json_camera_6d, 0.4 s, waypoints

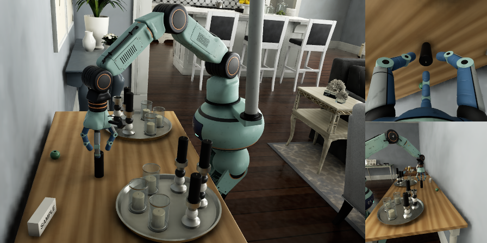R -288 95 1103, -9 91 40, -77 19 -60, 50, tips 0 -33 146, 28 16 146, -29 16 146. Base. Camera 650, 9 -92 -39
{"arm": {"position": [-0.288, 0.095, 1.103], "rotation": [0.628, 0.360, -0.690, -0.773, 0.192, -0.604], "gripper": 0.050, "thumb": [0.000, -0.033, 0.146], "index": [0.028, 0.016, 0.146], "middle": [-0.029, 0.016, 0.146]}, "base": [0.000, 0.000, 0.000]}

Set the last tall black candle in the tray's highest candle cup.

{"arm": {"position": [-0.290, 0.116, 1.112], "rotation": [0.634, 0.362, -0.683, -0.767, 0.186, -0.614], "gripper": 0.029, "thumb": [0.000, -0.022, 0.146], "index": [0.018, 0.011, 0.146], "middle": [-0.018, 0.011, 0.146]}, "base": [0.000, 0.000, 0.000]}
